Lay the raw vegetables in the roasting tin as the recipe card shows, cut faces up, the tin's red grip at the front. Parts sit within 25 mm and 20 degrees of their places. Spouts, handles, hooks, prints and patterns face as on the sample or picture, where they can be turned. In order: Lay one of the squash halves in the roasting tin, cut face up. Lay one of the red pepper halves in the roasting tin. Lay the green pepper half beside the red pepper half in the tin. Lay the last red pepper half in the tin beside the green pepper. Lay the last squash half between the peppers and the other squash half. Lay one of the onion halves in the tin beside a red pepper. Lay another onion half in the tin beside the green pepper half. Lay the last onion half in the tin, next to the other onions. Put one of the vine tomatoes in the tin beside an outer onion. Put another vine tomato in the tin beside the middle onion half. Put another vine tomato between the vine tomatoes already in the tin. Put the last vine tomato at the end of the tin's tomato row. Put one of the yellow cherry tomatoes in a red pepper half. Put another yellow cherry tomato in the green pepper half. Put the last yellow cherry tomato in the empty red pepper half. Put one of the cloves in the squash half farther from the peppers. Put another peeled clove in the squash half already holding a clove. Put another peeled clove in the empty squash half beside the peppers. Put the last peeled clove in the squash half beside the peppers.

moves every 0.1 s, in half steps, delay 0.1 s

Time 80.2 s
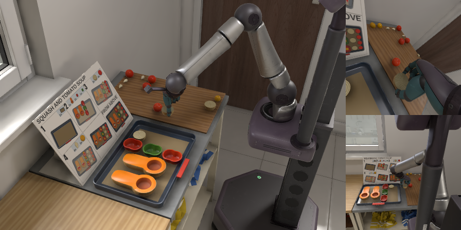C539 R492747561500600500477500597030t515516624i515578625m506544567r490540560l479540555e566647572

R462504363498436501500
R468514376498442501500e467520476
R477522407498454501500e469522484
R484524440498468501500r500501499
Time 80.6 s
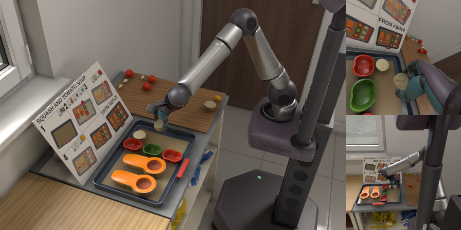C539 R486749539500600500445500583030t515516624i515578625m506545566r490541560l478541554e560650567

R493518472498482501500
hold
hold
R503500500
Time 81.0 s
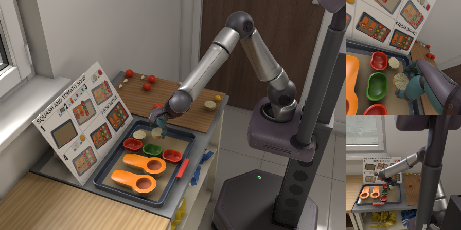C539 R485751535500600500438500579030t515516624i515578625m506545566r490542559l478541554e559651566

hold
R503502500
R503512503
R503528503
R501542502
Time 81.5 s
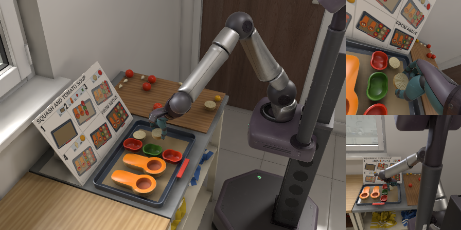C539 R485752535500600500438500579030t515516624i515578625m506545566r490542559l478541554e558651566

R503548500
R503544500
R504534502
hold
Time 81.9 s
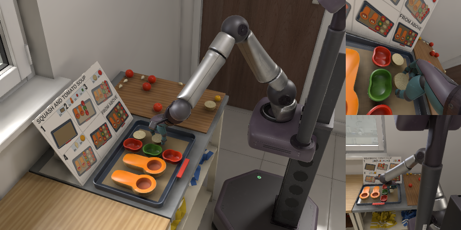C539 R485761535500600500438500579030t515516624i515578625m506545566r490542559l478541554e554655565

R503508500
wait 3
Rt500503500i500497500
Rt501500500i500499500
Rt500498500i500502500
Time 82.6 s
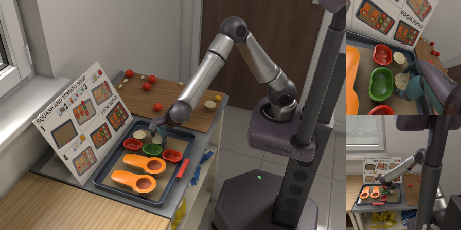C539 R485762535500600500438500579031t515516625i515578625m506545566r490542559l478541554e553655564

Rt500497500i500503500
hold
hold
R503488500t500499500m500499504r500500502l500499502
R501474502m500499505l500499504
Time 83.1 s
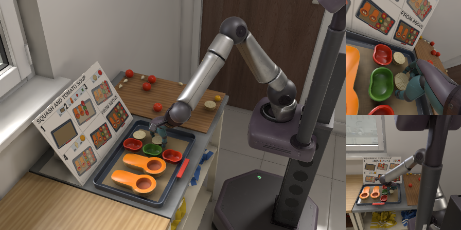C539 R485762535500600500438500579035t515513625i515581625m506545566r490542559l478541554e553655564

R510452510500504500500m500500506
R523432525500516500500m500500504r500500502l501499503e540468516
R547426547500528500500m500500503r500500502l501499502e556460521
R570436572500540500500r500500502e569456523
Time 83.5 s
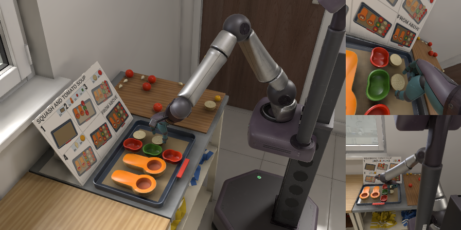C539 R486756536500600500440500580035t515512625i515581625m506544572r490542562l478540558e557652565

R591458591500548500500r500500502e576456520
R601478600502552499500r500500502e577460517
R604492603502552499500e572464515
R604498606502552499500r500499501
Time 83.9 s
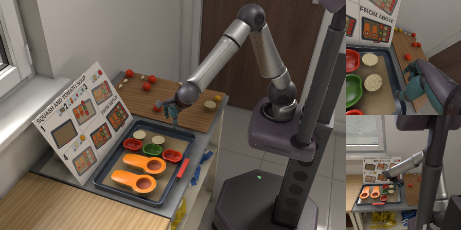C539 R499747550499600500463500593035t515512625i515581625m506544574r490541564l479539559e570644569

R604500606500552500500r500499501
R604498606500552500500
R605498605499552498500
R604500606500552497500r500500501
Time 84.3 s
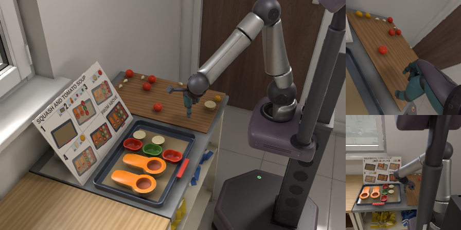C539 R519747570499600500497500600035t515512625i515581625m506544574r490540565l479539559e586638571

R600502602502550499500
R593504594502548499500
R578506578500540500500
R557510556500530500500
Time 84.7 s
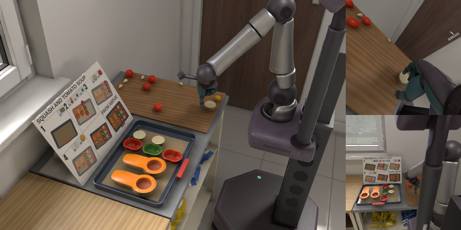C539 R536748587500600500526500596035t515512625i515581625m506544574r490540566l479539559e596636570

R535510536500518500500
R517506517
hold
hold
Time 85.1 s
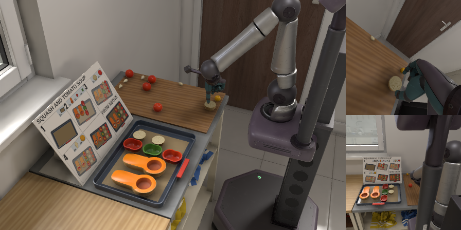C539 R542749593500600500537500593035t515512625i515581625m506544574r490540566l479539559e597636569

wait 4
R500500500
hold
hold
hold
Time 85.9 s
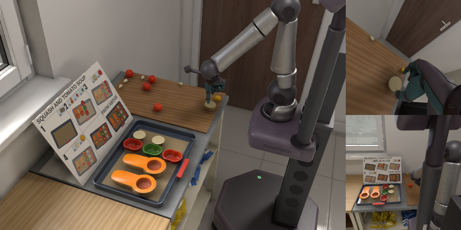C539 R542749593500600500536500593035t515512625i515581625m506544574r490540566l479539559e597636570

R504514502t501495500i500505500
R506530501
R506546501t500496500
R503550500
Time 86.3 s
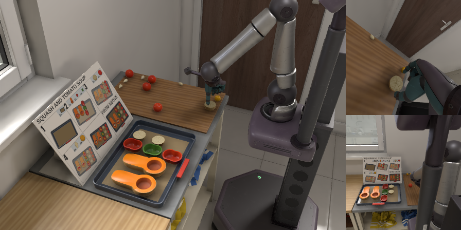C539 R542753593500600500537500593041t515508625i515585625m506544574r490540566l479539559e594636571

R503546500
R503536500
R503522500
hold
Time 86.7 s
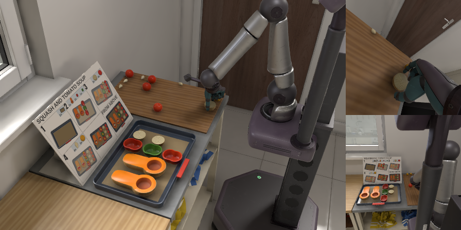C539 R542760593500600500536500593042t515508625i515586625m506544574r490540566l479539559e587638573

hold
hold
Rt500505500i500495500
hold
Ri500495500
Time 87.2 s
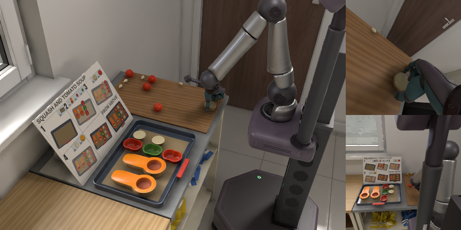C539 R542761593500600500536500593039t515510625i515583625m506544574r490540566l479539559e587638573

Rt500504500i500495500
Ri500495500
Rt500503500i500495500
Rt500499500i499500500
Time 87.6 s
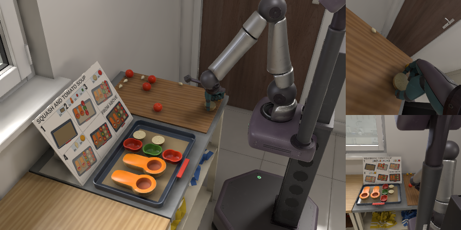C539 R542761593500600500536500593032t515514625i515578625m506544574r490540566l479539559e587638573

Rt500503500i500496500r500500499
R501496502t501505499i501495499m500500497r500500497l500501498
R500482500t501507499i501493499l501500497
R497464497500498500500m500500497r500500497
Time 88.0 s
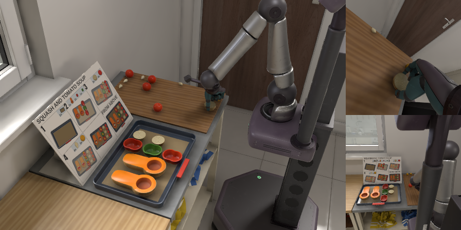C539 R542760593500600500536500593031t515514624i515577625m506544572r490540564l479539558e587638573

R487440475500486500500m500500497r500500497l500500498
R472426448500472500500m500500497r500500497l500501498
R453434412500456500500m500500497
R437454386500448500500
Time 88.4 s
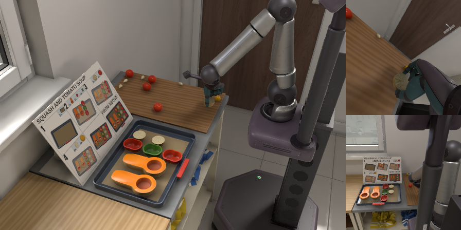C539 R538749586500600500524500597030t515515624i515576625m506544568r490540561l479540555e596636569

R427478371500442500500m500500498r500501498l500501499e466506500
R425492365500442500500e443512503
R425500365499442498500e432516502
R426500364499442498500e427520493
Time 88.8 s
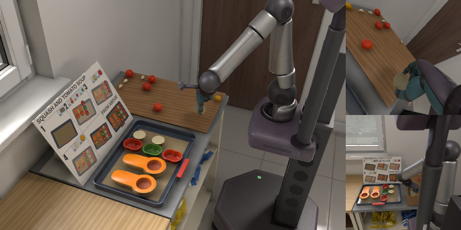C539 R525746563500600501490499599030t515515624i515576625m506544566r490541559l478541554e588637569

R425500365498440501500e426522489
R426502367498440501500
R429508374498444501500
R436514385498448501500
